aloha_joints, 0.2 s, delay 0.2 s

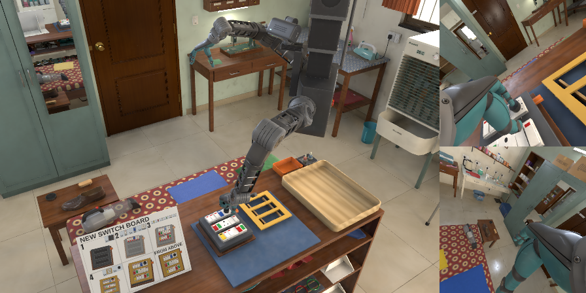R joints 123 8 -90 68 -93 88 -120, 587 40 652, 0 0 -100, 100 0 0, 96, tips 15 -12 123, 21 106 124, 4 106 125, -13 107 122. L joints -31 112 -41 109 54 25 15, 286 480 105, 1 -2 -100, -77 64 -2, 21, tips 15 -20 124, 16 -70 124, 6 -43 74, -10 -40 66. Torso joints 505. Base. Camera -79 1680 1380, 27 -77 -58, -94 -33 0
[-0.538, 1.961, -0.714, 1.909, 0.945, 0.435, 0.268, 0.22, 0.015, -0.020, 0.124, 0.016, -0.070, 0.124, 0.006, -0.043, 0.074, -0.010, -0.040, 0.066, 2.148, 0.147, -1.568, 1.194, -1.631, 1.539, -2.094, 1.00, 0.015, -0.012, 0.123, 0.021, 0.106, 0.124, 0.004, 0.106, 0.125, -0.013, 0.107, 0.122, 0.505, 0.000, 0.000, 0.000]

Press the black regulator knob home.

[-0.532, 1.976, -0.716, 1.924, 0.953, 0.399, 0.272, 0.38, 0.015, -0.014, 0.124, 0.013, -0.088, 0.126, 0.006, -0.043, 0.074, -0.010, -0.040, 0.066, 2.150, 0.146, -1.567, 1.189, -1.630, 1.540, -2.099, 1.00, 0.015, -0.012, 0.123, 0.021, 0.106, 0.124, 0.004, 0.106, 0.125, -0.013, 0.107, 0.122, 0.503, 0.000, 0.000, 0.000]
